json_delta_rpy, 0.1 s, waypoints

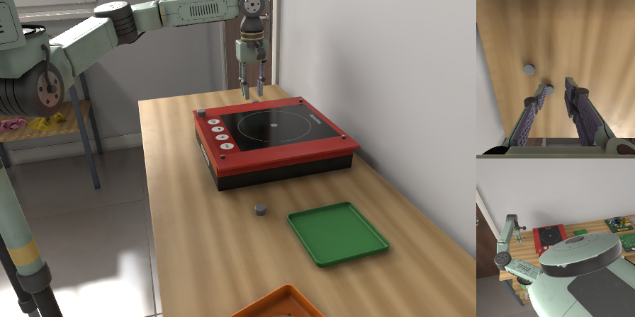R 816 -56 51, -1 -1 -100, -87 50 1, 33. Base. Camera 15 -794 441, 61 62 -50, 70 -72 -3

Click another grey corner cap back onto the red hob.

{"arm": {"position": {"x": 19.0, "y": 4.0, "z": -14.4}, "rotation": {"roll": 0.4, "pitch": -0.4, "yaw": 0.2}}, "base": {"forward": 0.2, "left": -0.3, "turn_left": 0.0}}
